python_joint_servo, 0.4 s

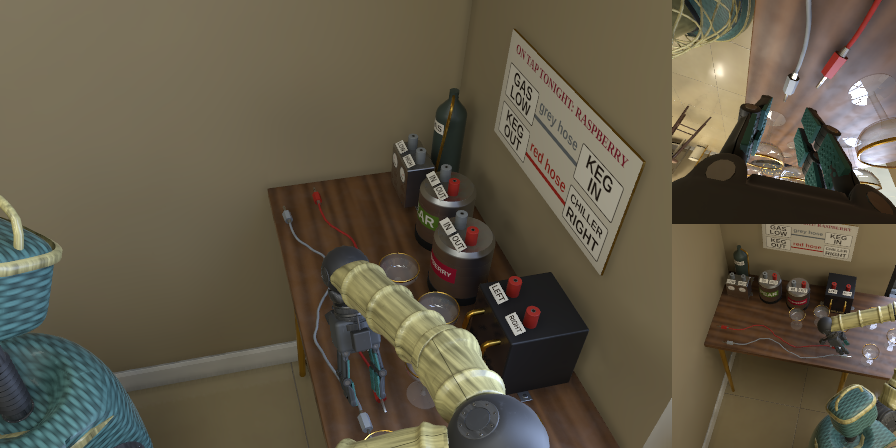R joints 143 50 43 128 -62 -100 8, 490 -312 107, -30 -39 -87, 79 -61 0, 42. Torso joints 443. Base. Camera -120 -683 1139, 61 43 -66, 58 -82 0
arm.servo_j([2.490, 0.871, 0.754, 2.239, -1.076, -1.738, 0.136])
arm.gripper.move(0.042)
torso.move(0.443)
base.move(0.000, 0.000, 0.000)

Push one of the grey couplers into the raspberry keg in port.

arm.servo_j([2.450, 0.879, 0.718, 2.264, -1.134, -1.687, 0.153])
